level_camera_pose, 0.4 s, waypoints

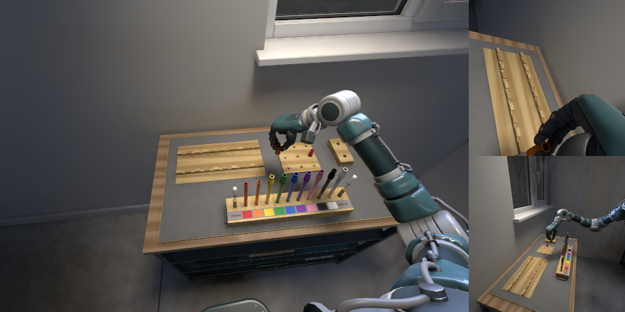R 140 504 430, -2 100 0, -79 -1 61, 3, tips 15 37 124, 24 57 126, 5 54 125, -10 43 56, -22 42 51. Base. Head -10 52. Camera 716, 0 79 61, 100 0 0
R535626357498600500421499561003t500500500i500500500m500500500r500500500l500500500 B500500500 E500500

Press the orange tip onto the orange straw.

R523618337496600499416498554000t502512496i498493497m500494497
